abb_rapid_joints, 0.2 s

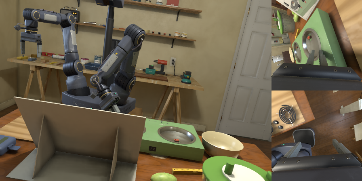R joints 1 -9 0 99 -20 90 -1, 322 -319 311, 0 0 -100, 1 -100 0, 110. L joints -6 29 5 130 -85 71 62, 378 318 94, 21 72 -66, -19 -64 -75, 16. Torso joints 431. Base. Camera 1312 705 502, -92 -31 -25, -35 93 14
T_ROB_R: MoveAbsJ [0.9,-8.8,0.2,98.8,-19.9,89.7,-1.1], vmax, fine, tool0;
T_ROB_R: g_MoveTo 110.0;
T_ROB_L: MoveAbsJ [-5.9,29.2,4.8,130.1,-85.4,70.6,61.9], vmax, fine, tool0;
T_ROB_L: g_MoveTo 15.5;
Set_torso [431.2];
Set_base [0.0,0.0,0.0];

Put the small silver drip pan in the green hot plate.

T_ROB_L: MoveAbsJ [-7.2,29.1,5.7,130.1,-83.6,71.7,62.0], vmax, fine, tool0;
